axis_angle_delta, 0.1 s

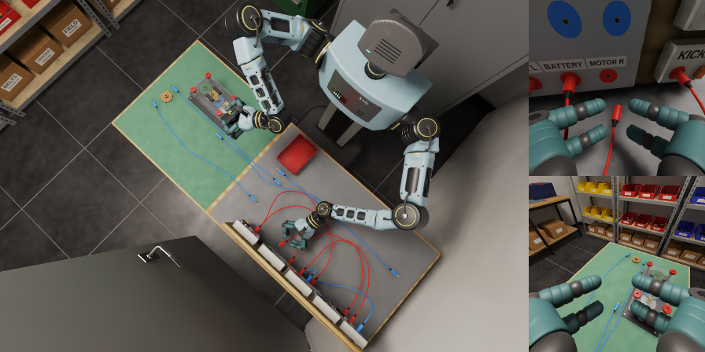R 454 -287 1142, 44 -77 -47, -87 -50 0, 32, tips 19 -24 109, 19 24 110, -19 24 109, -19 -24 109. L 622 189 898, 87 -12 -47, -14 -99 0, 24, tips 19 20 109, 19 -20 109, -19 -20 109, -19 19 109. Base. Camera 626 69 2213, -11 -10 -99, -68 73 0

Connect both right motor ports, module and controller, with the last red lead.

right position: 0.0 0.0 0.0; thumb: 0.0 0.0 0.0; index: 0.0 0.0 0.0; middle: 0.0 0.0 0.0; ring: 0.0 0.0 0.1
left position: 1.5 0.0 -1.1; rotation: 0.02 0.16 0.99 0.3; gripper: 1.8; thumb: 0.0 -0.4 -0.1; index: 0.0 0.5 -0.2; middle: 0.0 0.5 -0.2; ring: 0.0 -0.4 -0.2
base: 0.0 0.0 0.0
